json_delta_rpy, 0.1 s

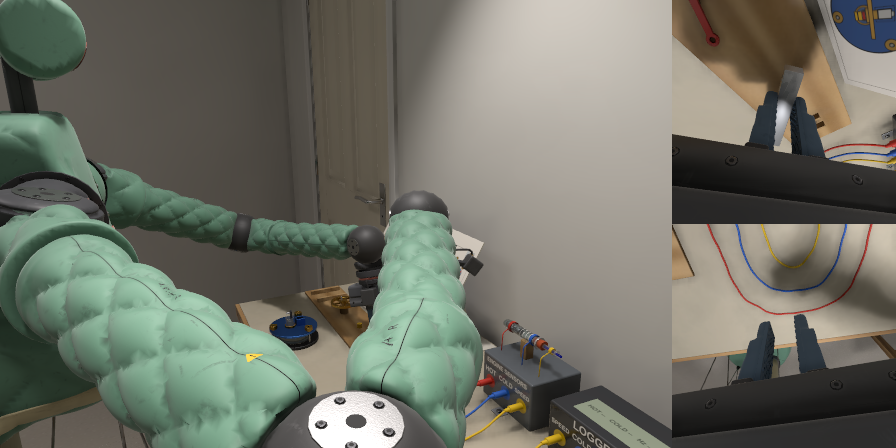R 567 -347 211, 0 0 -100, 0 -100 0, 22. L 677 -18 62, 2 -28 -96, 67 -71 21, 15. Base. Camera 178 -965 615, 37 89 -26, 92 -40 -5

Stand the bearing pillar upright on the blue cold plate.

{"left": {"position": {"x": -5.8, "y": 8.2, "z": 4.4}, "rotation": {"roll": -2.3, "pitch": -2.3, "yaw": -5.6}, "grip": 0.00}}
